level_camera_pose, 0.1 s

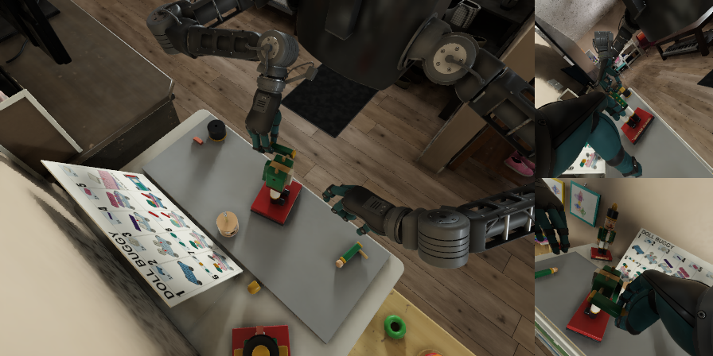R 17 639 440, 14 98 -12, -51 -3 -86, 12, tips 15 32 124, 24 59 125, 6 60 125, -10 43 56. L 183 634 255, -22 97 11, 65 23 -72, 86, tips 15 3 124, 24 -97 125, 6 -97 126, -10 -40 66. Base. Camera 817, 1 88 48, 100 -2 0
R504660360514598488449497414012t500500500i500500500m500500500r500500500 L546658314478597511565523428086t500500500i500500500m500500500r500500500 B500500500

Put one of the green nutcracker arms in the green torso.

R504660359517598487449497414001t504525491i497489496m499487494 Lt500501500
